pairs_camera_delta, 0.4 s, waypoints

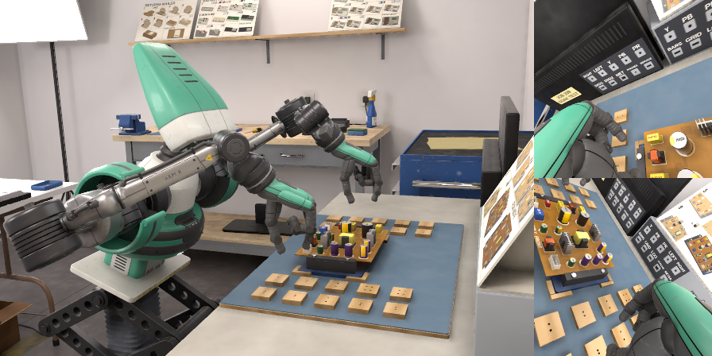R 48 120 1005, 6 97 22, 96 -12 26, 18, tips 15 24 124, 15 71 125, 6 43 74, -10 41 66, -22 39 60. L 223 43 1296, 9 98 20, -100 9 1, 24, tips 16 -20 125, 15 -74 126, 7 -44 72, -10 -41 63, -22 -40 57. Base. Camera 1282, -3 -98 -20

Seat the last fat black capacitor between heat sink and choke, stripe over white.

R: position x=+0 y=+0 z=+0 rotation rx=-0.1 ry=+0.0 rz=+0.0 grip=+1 thumb thumb_x=+0 thumb_y=+0 thumb_z=+0 index index_x=+0 index_y=+0 index_z=+0 middle middle_x=+0 middle_y=+0 middle_z=+0 ring ring_x=+0 ring_y=+0 ring_z=-1 little little_x=+0 little_y=+0 little_z=+0 | L: position x=+2 y=-18 z=+82 rotation rx=+1.4 ry=+31.0 rz=+7.3 grip=+1 thumb thumb_x=-1 thumb_y=+0 thumb_z=+0 index index_x=+0 index_y=+0 index_z=+0 middle middle_x=+0 middle_y=+0 middle_z=+1 ring ring_x=+0 ring_y=+0 ring_z=+2 little little_x=+0 little_y=+0 little_z=+1 | base forward=+0 left=+0 turn_left=+0.0
